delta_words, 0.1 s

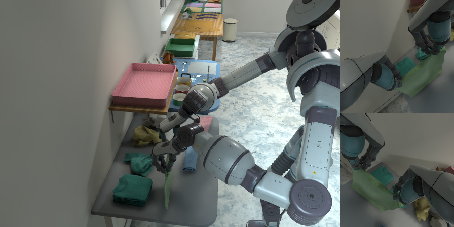R -12 895 1079, 0 100 1, -100 0 -3, 0, tips 21 46 154, 30 67 155, 6 62 155. L -32 896 919, 1 100 -1, 95 -1 -31, 0, tips 22 -45 155, 31 -65 156, 6 -63 155. Base. Camera 1892, -1 56 83, 100 1 0

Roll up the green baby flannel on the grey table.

R right 1 near 1 tipaway 0t501512496i500492497m500495498 L right 1 up 1 near 1 tipaway 0t500485496i499510497m500503499 B500500500
